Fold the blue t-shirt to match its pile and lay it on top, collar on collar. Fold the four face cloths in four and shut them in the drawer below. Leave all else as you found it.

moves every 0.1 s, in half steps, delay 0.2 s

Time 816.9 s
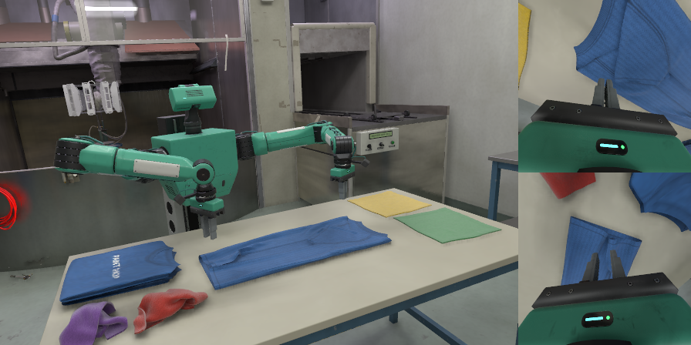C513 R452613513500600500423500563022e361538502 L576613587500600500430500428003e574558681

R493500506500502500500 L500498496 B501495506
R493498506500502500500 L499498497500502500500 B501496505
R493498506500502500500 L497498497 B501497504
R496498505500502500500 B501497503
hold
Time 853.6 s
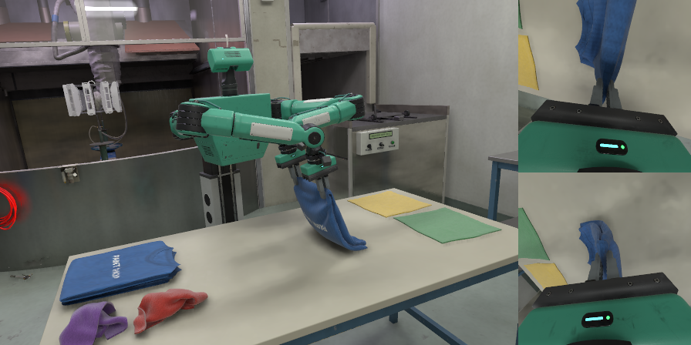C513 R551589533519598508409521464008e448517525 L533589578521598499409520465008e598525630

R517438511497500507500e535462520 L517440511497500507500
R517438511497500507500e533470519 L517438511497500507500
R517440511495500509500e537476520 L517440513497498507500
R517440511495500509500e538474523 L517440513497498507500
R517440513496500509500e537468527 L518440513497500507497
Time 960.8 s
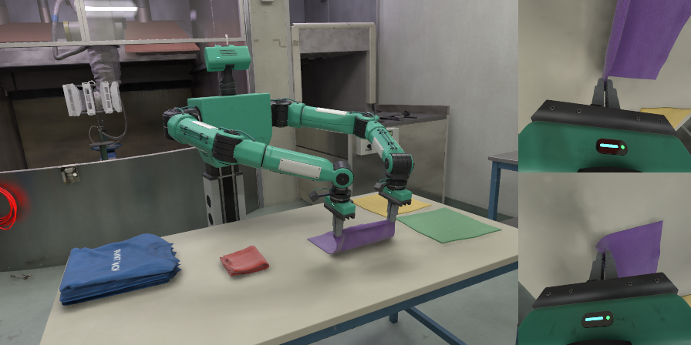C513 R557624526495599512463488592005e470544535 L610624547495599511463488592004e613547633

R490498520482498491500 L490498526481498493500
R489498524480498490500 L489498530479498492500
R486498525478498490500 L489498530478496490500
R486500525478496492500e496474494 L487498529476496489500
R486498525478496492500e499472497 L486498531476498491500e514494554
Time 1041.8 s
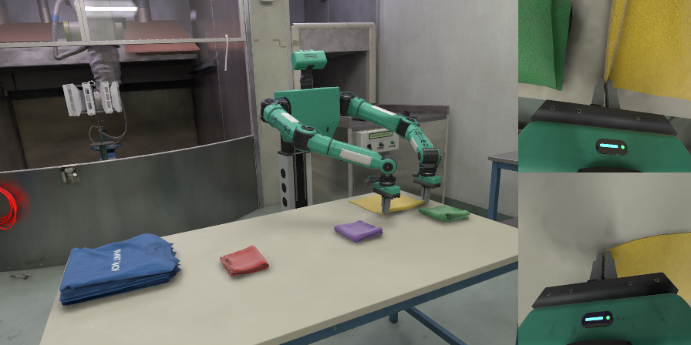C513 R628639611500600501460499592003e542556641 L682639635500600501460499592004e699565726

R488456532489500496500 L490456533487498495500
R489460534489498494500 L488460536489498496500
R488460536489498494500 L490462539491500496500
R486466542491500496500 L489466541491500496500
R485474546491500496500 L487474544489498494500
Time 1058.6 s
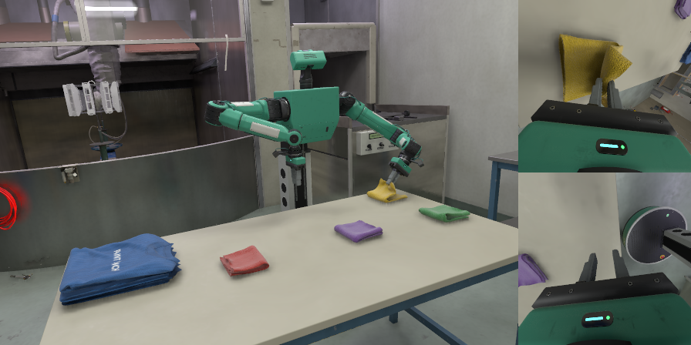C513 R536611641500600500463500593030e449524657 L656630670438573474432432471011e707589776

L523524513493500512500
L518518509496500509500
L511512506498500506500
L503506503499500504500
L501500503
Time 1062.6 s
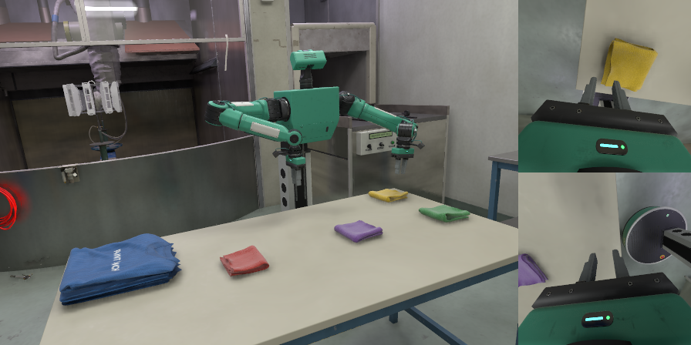C513 R536611641500600500463500593030e449524656 L670617679492600496411491456031e714574763

L490492503503498493500
L496496500501500496500
hold
L501498503
hold
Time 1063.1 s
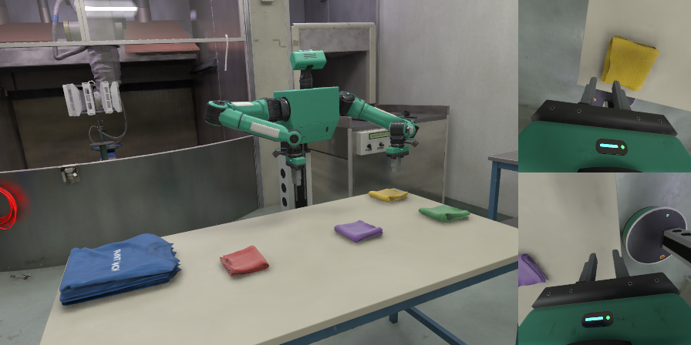C513 R536611641500600500463500593030e449524656 L667615679500600500411500455031e713574759

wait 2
B500499502
B499495507
B498490514
B497485522
B497480530
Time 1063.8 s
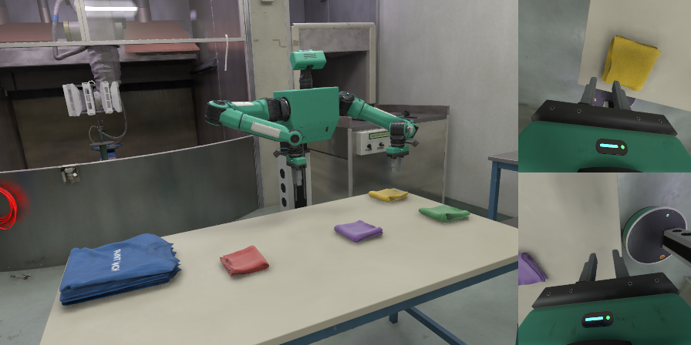C513 R537611640500600500461500592030e450524654 L668615681500600500412500453031e711574762

B496474537
B496470544
B495466551
B495461557
B494457562
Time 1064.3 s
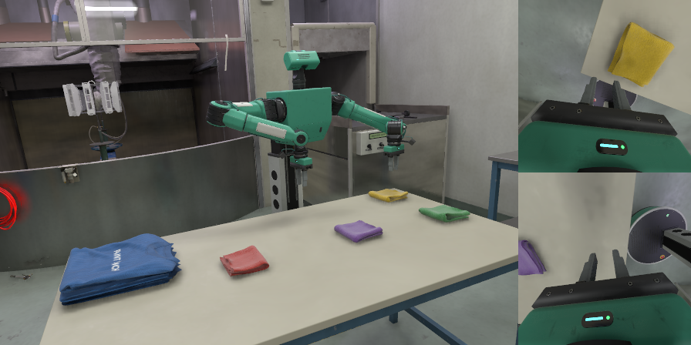C513 R544611633500600500448500585030e455524634 L667615693500600500420500440031e697574780

B494454567
B494451571
B494448575
B494446579
B494445582
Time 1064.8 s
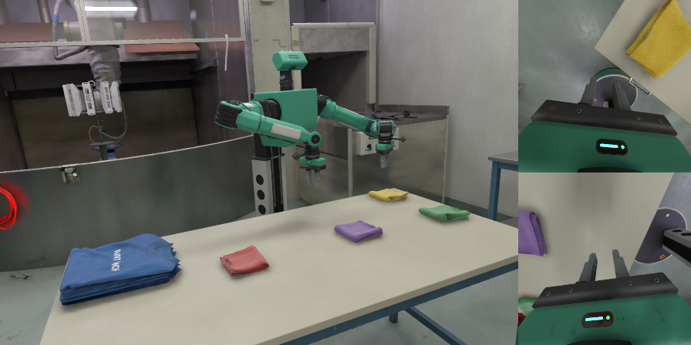C513 R557611623500600500428500569030e471524602 L660615712500600500438500422031e668574804

B494444583
B493443584
B493442584
B494442583
B494444582
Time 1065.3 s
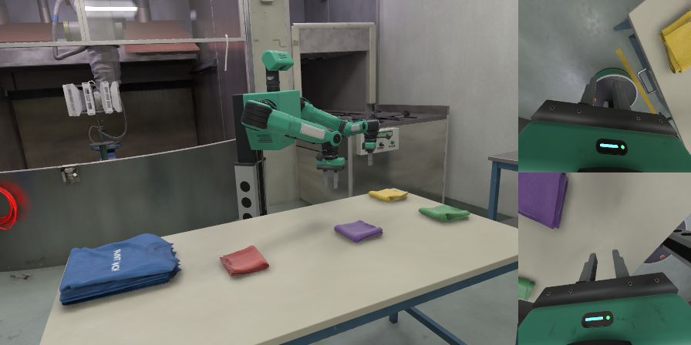C513 R576611617500600500410500543030e501524570 L647615734500600500465500406031e626574824

B494445580
B494447578
B494449574
B494452570
B494455566
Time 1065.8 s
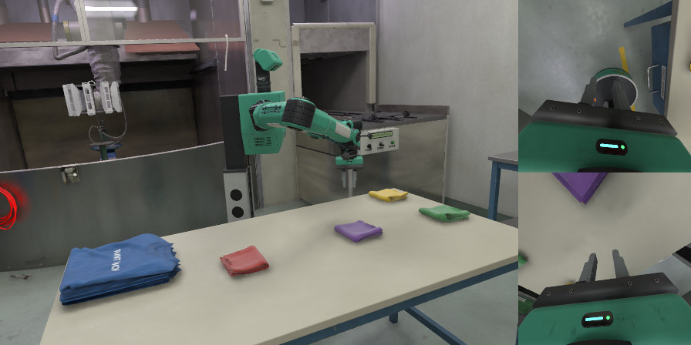C513 R595611616500600500401500515030e538524550 L628615749500600500494500400031e582574829

B495459561
B495463554
B495467548
B496472542
B497477535
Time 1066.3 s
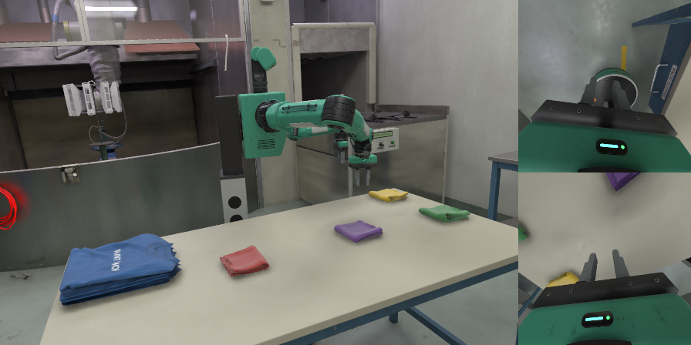C513 R609611619500600500400500493030e567524542 L612615756500600500516500401031e549574824

B497481527
B497486520
B498492512
hold
hold
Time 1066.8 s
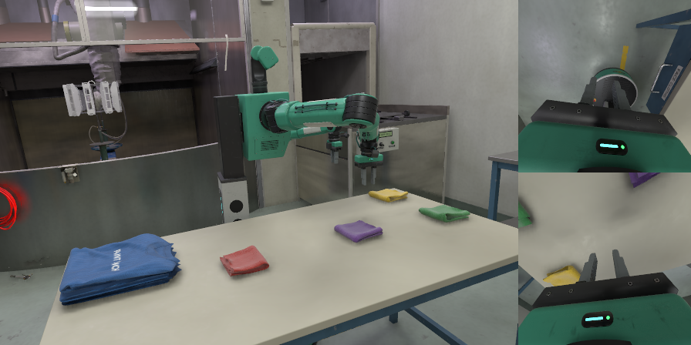C513 R614611622500600500401500483030e580524541 L605615758500600500525500403031e536574820

hold
hold
hold
L497504492496500499510
L495514485493498497500
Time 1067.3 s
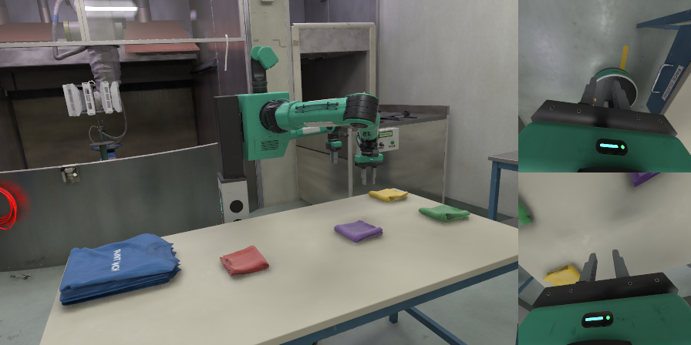C513 R614611622500600500401500483030e580524541 L605615758500600500525500403031e536574820

L493524474489498496500
L492534465483498494500
L492544454478496492500
L490548447475496493500
L490550441473496492500
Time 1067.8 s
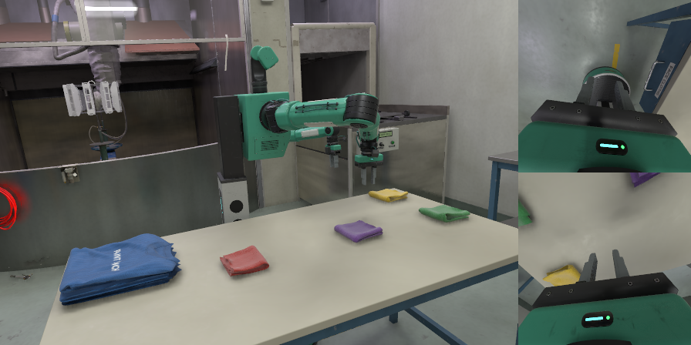C513 R614611622500600500401500483030e580524541 L604623750505599487527486405041e531580819

L492550441474496490500
L494548442472496489500
L497548441472496489500
L497548441473496492500
L499548442473496492500
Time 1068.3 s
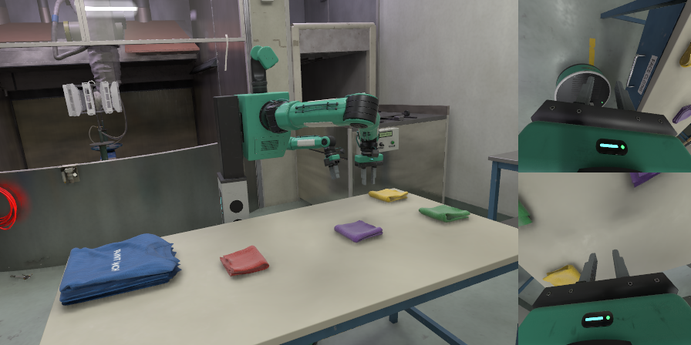C513 R614611622500600500401500483030e580524541 L602637734514592463528461412041e524591814

L499546442472496489500
L499546442472496489500
L501544441474498490500
L504542439474498490500
L504542439472498489500e488534463
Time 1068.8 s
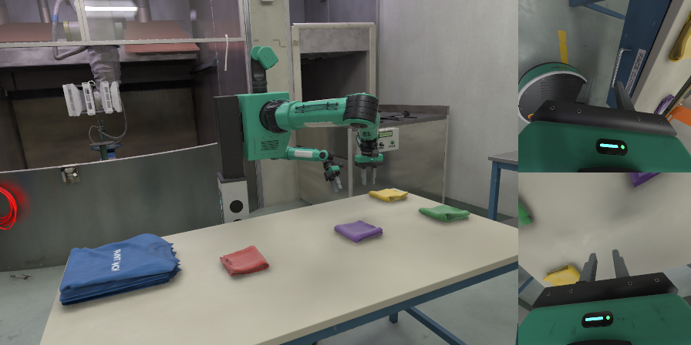C513 R614611622500600500401500483030e580524541 L603650718522578442526438426041e517602807

L505542442474498490500
L505536448478498492500
L504528456479498492500
L503520469485500494500
L501512479491500496500
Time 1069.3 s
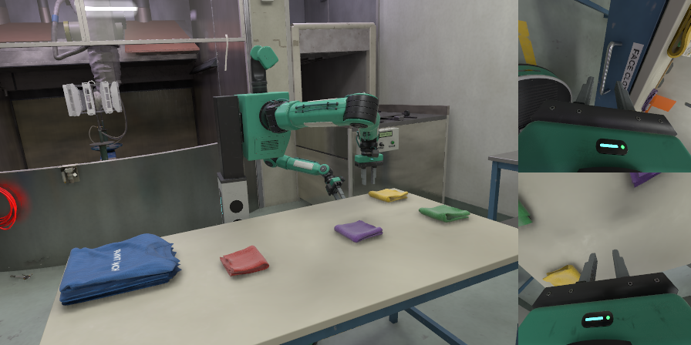C513 R614611622500600500401500483030e580523541 L605661703528561426521421443041e514611797

L500506489
L499500497
hold
hold
hold
hold
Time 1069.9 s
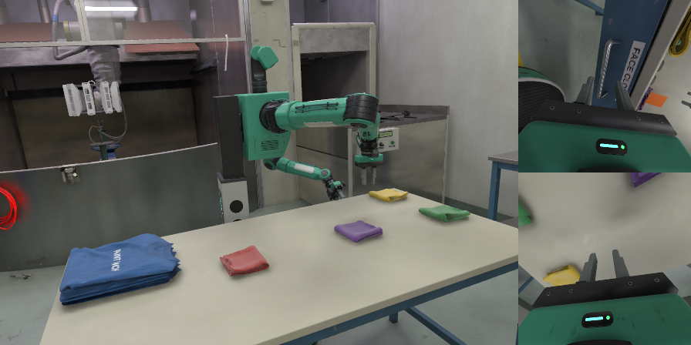C513 R614611622500600500401500483030e580523541 L605662700529558424520418446041e513613794

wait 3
L499502497498500499494
L501506492
L504512482500500500494
L507516477
L508520469
L508524467
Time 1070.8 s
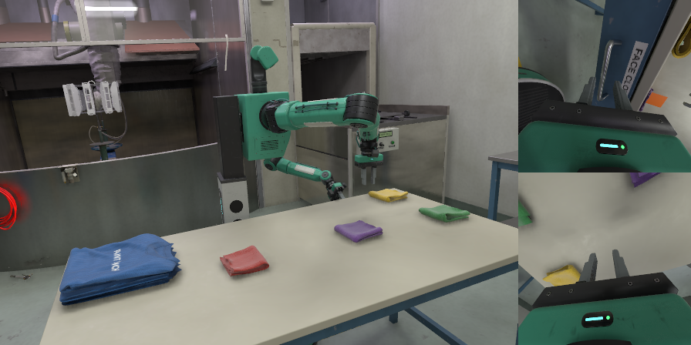C513 R614611622500600500401500483030e580523541 L606665697529557423520418446035e515614791

L508522469
L507520475500500500497
L505514481
L503508486
hold
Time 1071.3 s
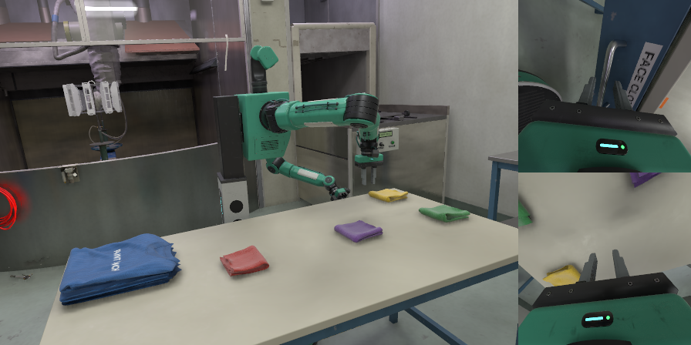C513 R614611622500600500401500483030e580523541 L609671689529557423520418446032e518617783

hold
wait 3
L497498501500500500469
hold
hold
hold
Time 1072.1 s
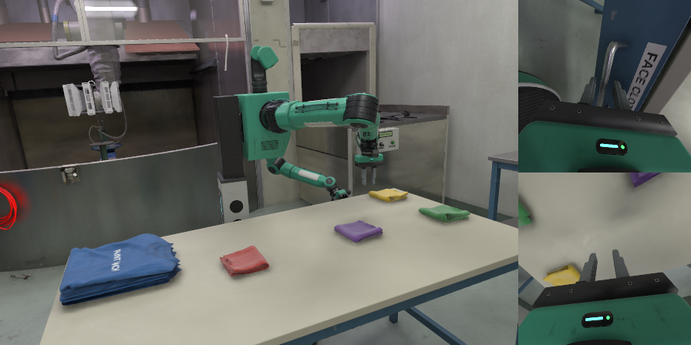C513 R614611622500600500401500483030e580523541 L609672689529558424520418446016e519618782

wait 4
L497494503
L494494511
L489494524
L485494535
L481494544
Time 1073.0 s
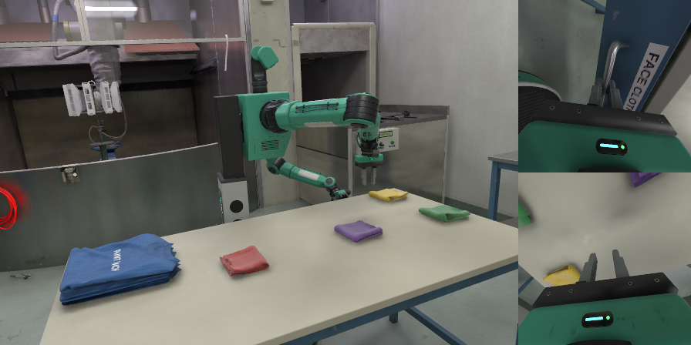C513 R614611622500600500401500483030e580523541 L609672690529558424521418446012e517617784

L479494550
L478494552
L479494550
L481494551
L480494552
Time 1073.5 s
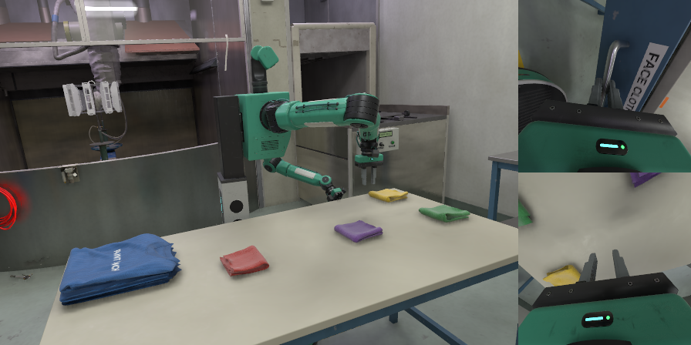C513 R614611622500600500401500483030e580523541 L604672701529557423520418446012e511615792

L480494552
L481494551e482482532
L481494551e482482532
L480494552e479484528
L480494552e477484526
